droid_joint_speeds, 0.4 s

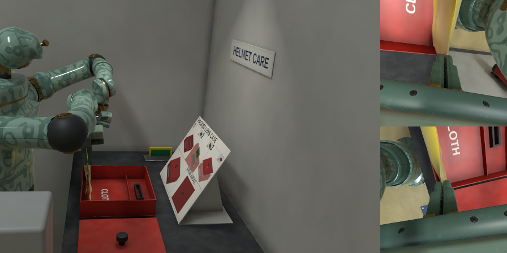R joints 110 32 -89 131 -111 91 -26, 346 -45 188, 6 23 -97, 99 13 10, 2. L joints 122 43 -104 129 -92 100 -32, 320 154 188, -23 0 -97, -96 -14 23, 3. Torso joints 305. Base. Camera 531 -1320 704, 10 95 -28, 99 -8 9

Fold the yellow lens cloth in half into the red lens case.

[-0.26, -0.06, -0.26, -0.26, -0.24, -0.21, -0.13, 1.00, -0.26, -0.05, -0.23, -0.16, -0.35, -0.24, -0.02, 0.95, 0.000, 0.000, 0.000, 0.000]
